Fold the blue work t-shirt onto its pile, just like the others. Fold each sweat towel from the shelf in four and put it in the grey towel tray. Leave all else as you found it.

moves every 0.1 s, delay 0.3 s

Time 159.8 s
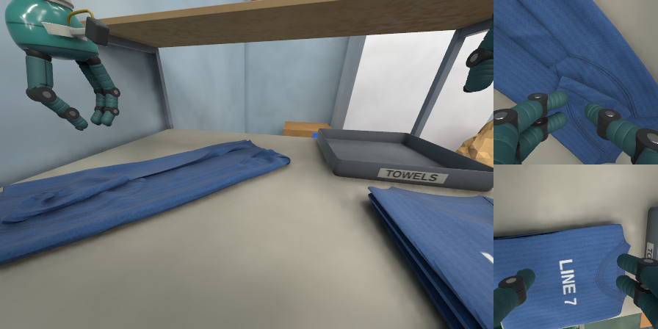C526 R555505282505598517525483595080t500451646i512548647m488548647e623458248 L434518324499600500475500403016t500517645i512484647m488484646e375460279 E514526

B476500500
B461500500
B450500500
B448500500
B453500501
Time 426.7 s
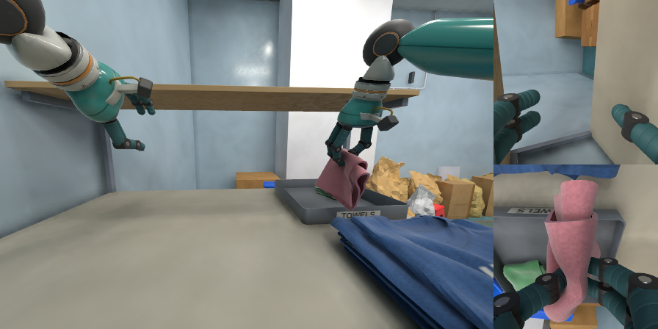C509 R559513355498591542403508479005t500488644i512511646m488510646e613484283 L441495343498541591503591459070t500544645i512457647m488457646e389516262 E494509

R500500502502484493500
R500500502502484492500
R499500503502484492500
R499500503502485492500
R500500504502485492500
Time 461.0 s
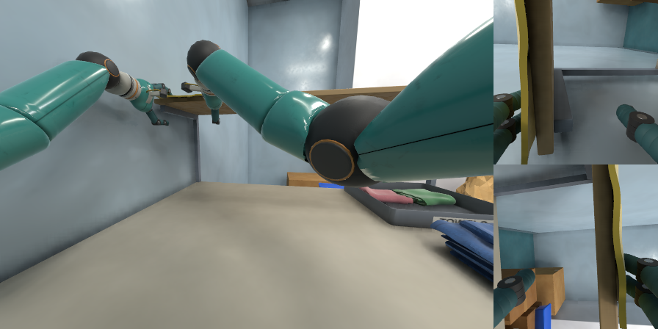C508 R472473395491516598504401516080t500451646i512548647m488549647e526503296 L426475405514517598497599484081t500549645i512451646m488451646e420508286 E494509

hold
Lm500506501
Ri500498499m500492499
hold
hold
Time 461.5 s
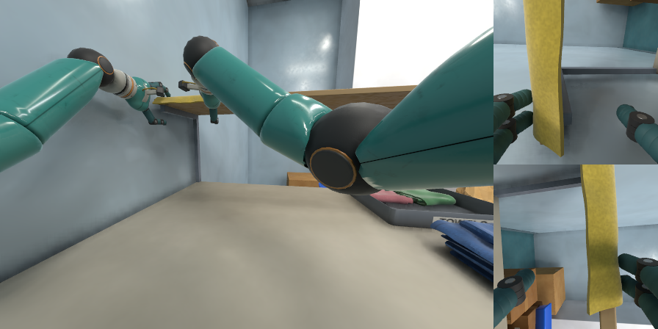C508 R471473393491516598504401516080t500451646i512548647m488549647e526504296 L425475402514517598497599484080t500549645i512452646m488452646e419509285 E494509

hold
Li500506501
R500500501i500498500m500496500 L500502501t500499500i500503500m500502500
R500497501t500506500i500494501m500494501 L500499501t500494500i500506500m500504500
R500495500t500504500i500495501m500499501 L499496500t500495500i500505500
R500495499t500504500 L499496499m500504500
R499496497t500502500i500496500m500501500 L499497497t500498500i500504500
R499497496t500502500 L499497496i500502500m500501500
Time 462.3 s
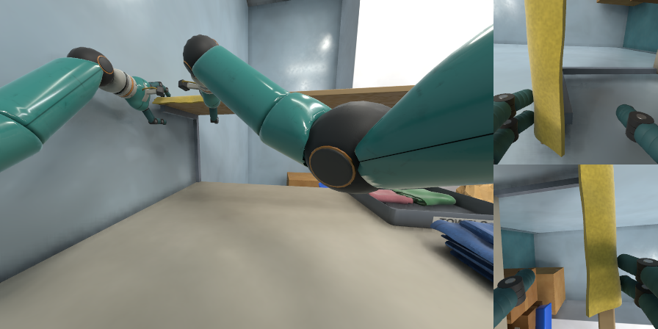C508 R471472393491516598504401517075t500453646i512545647m488547647e525503296 L425474402514517598497599483075t500546645i512454647m488454647e419509286 E494509

R499497496t500504500i500495500 L499497496t500495500i500505500m500504500
R499498497t500504500 L499497497i500505500m500504500
R499498497t500504500i500495500 L499498497t500495500i500505500m500505500
R499498497t500505500i500496500 L499498496t500495500i500505500m500505500
R499498497t500505500i500495500 L499498497t500495500i500505500m500505500
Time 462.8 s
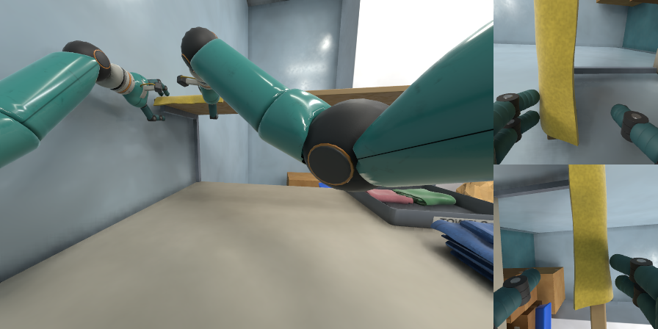C508 R471470391491516598504401516067t500458646i512539647m488547647e525503296 L425472400514517598497599483064t500541645i512460647m488458647e419509285 E494509

R500498498t500505500i500496500 L500498498t500495500i500505500m500505500
R500498499t500505500i500495500 L500498500t500495500i500505500m500505500
R500498500t500505500i500495500 L500498500t500496500i500505500m500506500
R500498500t500505500i500494500 L500498500t500495500i500505500m500506500
R500498500t500502500i500499500 L500498500t500496500i500505500m500506500
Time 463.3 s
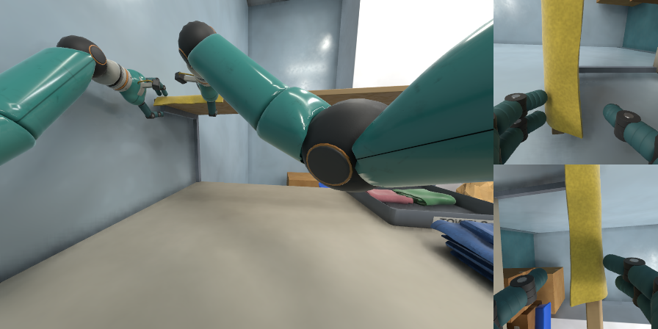C508 R471469390491516598504401517058t500465646i512533647m488547647e525503296 L424471399514517598497599483052t500534645i512466647m488465647e418509285 E494509

R500497500t500505499i500496499m500496500 L500498500t500495500i500505500m500506500
R500498501t500502500m500499500 L500498500t500498500i500502500m500502500
R500498501t500505500i500494500m500491500 L500497500t500495499i500504499m500505499
R500498500t500505500m500488500 Lt500499500i500502500m500503500
R500498500t500505500i500496500m500488500 L501498500t500496500i500505500m500506500
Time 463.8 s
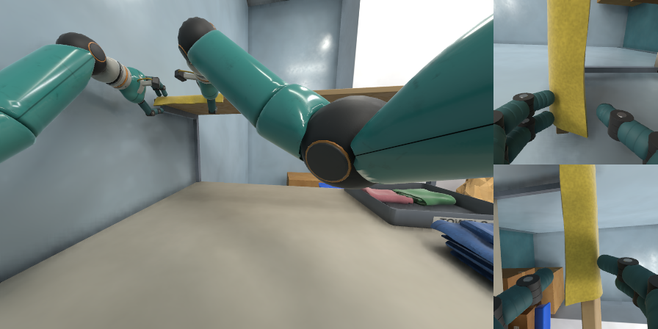C508 R470467390491516598504401516047t500471645i512527646m488545647e524502296 L424470399514517598497599483037t500527645i512473647m488473647e418508285 E494509

R500498500t500505500i500495500m500488500 L501498500t500496500i500504500m500505500
R500498500t500505500i500495500m500488500 L500497500t500496500i500505500m500506500
R500498500t500505500i500495500m500488500 L500498500t500496500i500505500m500506500
R500498500t500505500i500495500m500487500 L500498500t500496500i500505500m500505500
R500498500t500505500i500495500m500488500 L500498500t500496500i500505500m500505500
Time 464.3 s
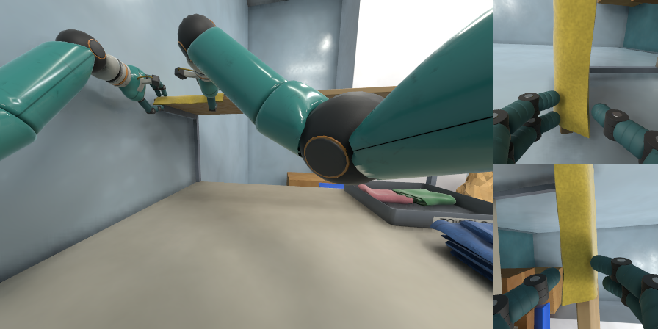C508 R470466390491516598504401516031t500478645i512521647m488531647e524501296 L425468399514517598497599483027t500523645i512478646m488479647e418507286 E494509

R500498500t500505500i500495500m500489500 L500497500t500496500i500505500m500506500
R500497500t500505500i500495500m500494499 Lt500496500i500505500
Rt500505500i500494500m500493499 L500498500t500496500i500505500m500506499
R500498500t500506499i500494499m500493499 L500498500t500496500i500505500m500506499
Rt500507499i500492499 L500498500t500496500i500505500m500505500
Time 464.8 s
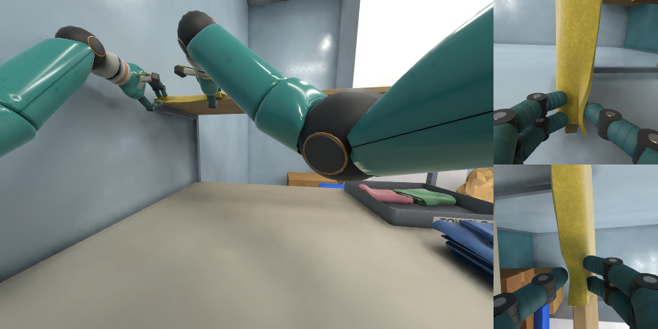C508 R470465390491516598504401516012t500485646i512515647m488514647e524500297 L424467399514517598497599483014t500517645i512485647m488487647e418506286 E494509

Rt500502499i500496499m500494500 Lt500496500i500505500m500504500
R501500501m500494500 Lt500496500i500505500m500505500
Ri500496498m500494499 Lt500495500i500506500m500506500
Rm500492499 L500500501i500507500
Rt500506498i500493498m500495498 Lt500499499i500508499m500506499
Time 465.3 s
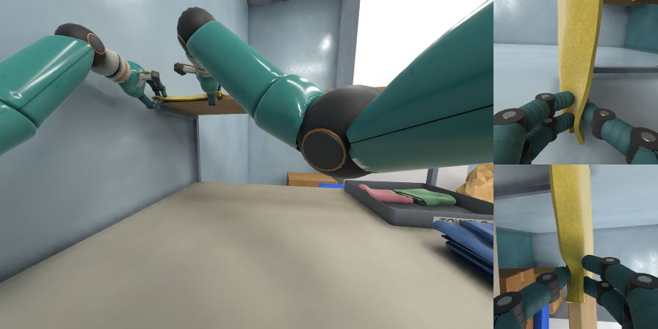C508 R470464390491516598503401516009t500486647i512514649m488509648e524500297 L424466399514517598497599483003t500512645i512491647m488493647e418506286 E494509

R500502501t500512495i500489496m500491496 Lt500493497i500507497m500507497
Rt500517492i500485494m500488493 Lt500486494i500510495m500511495
Rt500518492i500485494m500487494 Lt500480491i500513492m500515492
Lt500480491i500514493
Rt500515493
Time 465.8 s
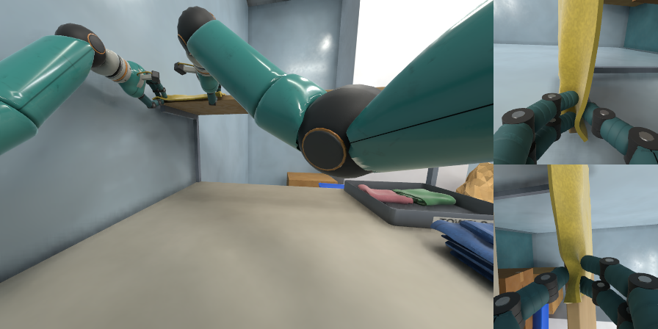C508 R470463390491516598503401516005t500487646i512513648m488505647e524500297 L425466399514517598497599483001t500513647i512495648m488495648e418506287 E494509

hold
L500501501
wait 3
R500501499499500500500 L500498499
R500501498498500500500 L499497497
R499500497 L498496495
R499499496m500488494 L499497495
R499498495 L499498496
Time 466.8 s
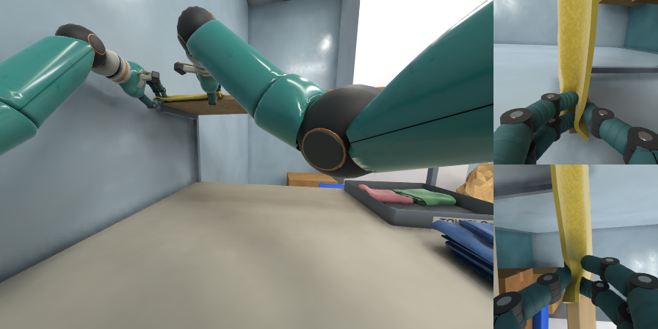C508 R470463389491516598503401517002t500489645i512512648m488505647e524500297 L425466399514517598497599483000t500512647i512495648m488495648e418506287 E494509

R499498496 L499499497
R499499497 L499498497
R499498496 L499498496
R498496490 L499496491499500500500
R498493484 L498494486
